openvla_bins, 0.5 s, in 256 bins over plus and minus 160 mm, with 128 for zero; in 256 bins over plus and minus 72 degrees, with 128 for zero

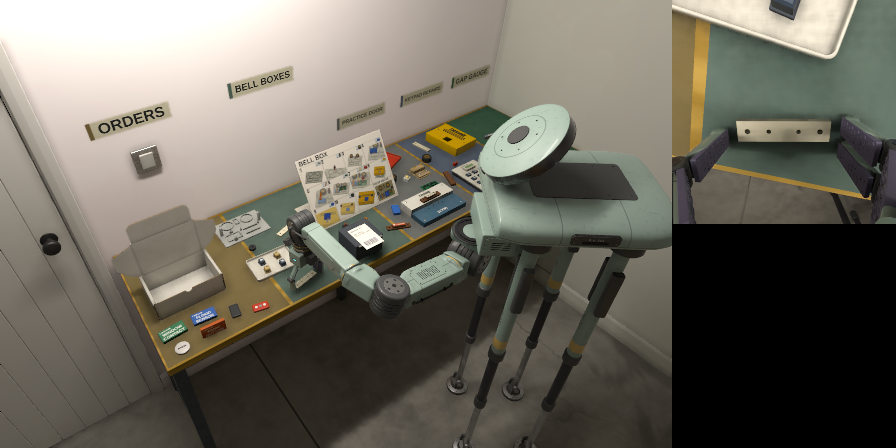R -102 183 1641, 2 76 65, 67 -50 56, 108. Base. Camera 1221, -2 -76 -65

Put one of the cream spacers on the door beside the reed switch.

128 129 129 128 128 128 174 128 128 128
